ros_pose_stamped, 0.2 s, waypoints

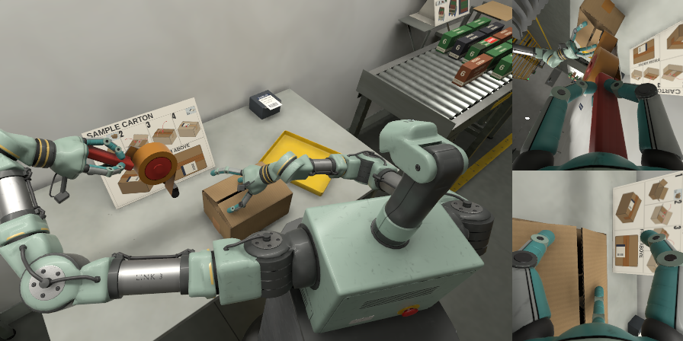R 446 230 185, 32 69 -65, 93 -9 37, 134, tips 0 -75 147, 65 38 147, -63 40 147. L 376 516 424, 30 -73 -62, 19 68 -71, 14, tips 0 19 144, 8 -5 144, -14 -9 145. Base. Camera -216 334 1015, 64 -19 -74, -21 -98 6
right_pose: {position: {x: 0.4455, y: 0.2304, z: 0.1852}, orientation: {x: -0.621, y: -0.664, z: -0.397, w: 0.127}}
right_gripper: {position: 0.1336}
right_thumb: {thumb_x: 0.0000, thumb_y: -0.0751, thumb_z: 0.1467}
right_index: {index_x: 0.0649, index_y: 0.0376, index_z: 0.1467}
right_middle: {middle_x: -0.0628, middle_y: 0.0398, middle_z: 0.1466}
left_pose: {position: {x: 0.3763, y: 0.5164, z: 0.4241}, orientation: {x: 0.027, y: 0.898, z: -0.401, w: 0.177}}
left_gripper: {position: 0.0144}
left_thumb: {thumb_x: 0.0000, thumb_y: 0.0195, thumb_z: 0.1443}
left_index: {index_x: 0.0084, index_y: -0.0050, index_z: 0.1445}
left_middle: {middle_x: -0.0138, middle_y: -0.0089, middle_z: 0.1452}
base: {forward: 0.0000, left: 0.0000, turn_left: 0.000}

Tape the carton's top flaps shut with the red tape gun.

right_pose: {position: {x: 0.4448, y: 0.2301, z: 0.1628}, orientation: {x: -0.622, y: -0.663, z: -0.396, w: 0.127}}
right_gripper: {position: 0.1351}
right_thumb: {thumb_x: 0.0000, thumb_y: -0.0757, thumb_z: 0.1466}
right_index: {index_x: 0.0651, index_y: 0.0378, index_z: 0.1466}
right_middle: {middle_x: -0.0663, middle_y: 0.0375, middle_z: 0.1466}
left_pose: {position: {x: 0.3764, y: 0.5168, z: 0.4252}, orientation: {x: 0.027, y: 0.896, z: -0.405, w: 0.179}}
left_gripper: {position: 0.0000}
left_thumb: {thumb_x: -0.0020, thumb_y: -0.0005, thumb_z: 0.1342}
left_index: {index_x: 0.0032, index_y: -0.0031, index_z: 0.1416}
left_middle: {middle_x: 0.0093, middle_y: 0.0160, middle_z: 0.1222}
base: {forward: 0.0000, left: 0.0002, turn_left: 0.000}
